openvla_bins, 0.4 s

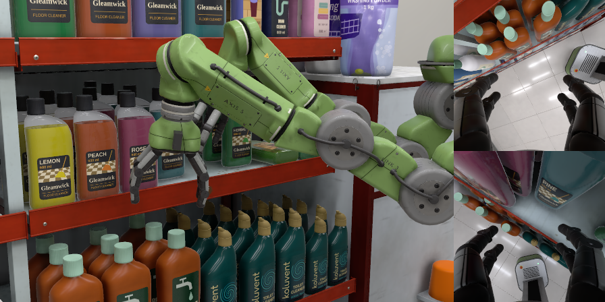R -58 -28 1338, -37 88 31, 29 -21 93, 100, tips 18 -60 148, 18 56 148, -18 56 148, -18 -56 148. L -110 81 1076, -14 94 30, 97 8 21, 109, tips 18 64 147, 18 -60 148, -18 -60 148, -18 60 148. Camera 1482, 0 -98 -19

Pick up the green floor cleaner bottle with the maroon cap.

149 133 169 155 152 173 124 128 150 128 128 100 127 128 100 127 128 156 127 134 125 143 124 163 159 187 128 126 128 128 128 128 128 128 128 128 128 128
